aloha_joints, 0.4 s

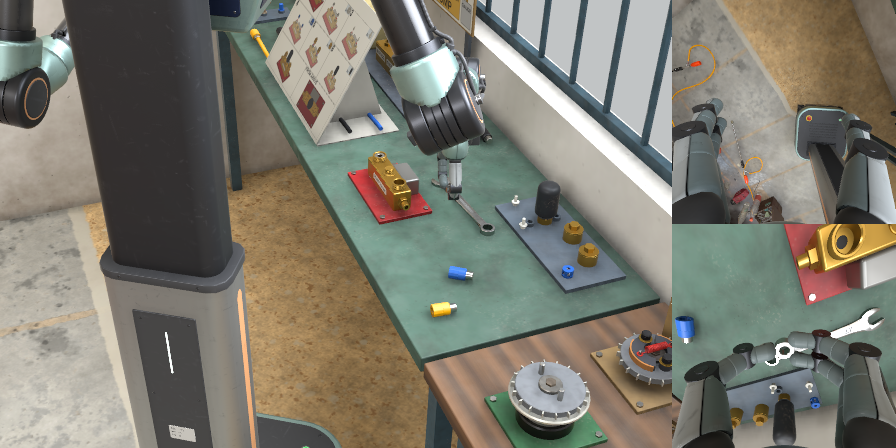R joints -23 28 101 26 -77 -10, 291 -378 77, 0 -1 -100, 97 26 0, 12, tips 0 -17 129, 12 12 130, -12 13 131. L joints -25 5 129 0 -89 92, 332 269 195, 25 8 -97, -1 -100 -8, 126, tips 0 75 145, 12 -74 147, -12 -74 147. Torso joints 931. Base. Camera -1138 -524 1043, 78 20 -59, 24 -97 -1
[-0.444, 0.094, 2.247, -0.004, -1.556, 1.599, 1.00, 0.000, 0.075, 0.145, 0.012, -0.074, 0.147, -0.012, -0.074, 0.147, -0.396, 0.497, 1.762, 0.461, -1.343, -0.168, 0.09, 0.000, -0.017, 0.129, 0.012, 0.012, 0.130, -0.012, 0.013, 0.131, 0.931, 0.000, 0.000, 0.000]

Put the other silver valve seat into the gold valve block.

[-0.444, 0.093, 2.247, -0.005, -1.555, 1.598, 1.00, 0.000, 0.075, 0.145, 0.012, -0.074, 0.147, -0.012, -0.074, 0.147, -0.285, 0.216, 1.761, 0.203, -1.470, -0.418, 0.07, 0.000, -0.016, 0.129, 0.012, 0.011, 0.130, -0.012, 0.011, 0.130, 0.931, 0.000, 0.000, 0.001]
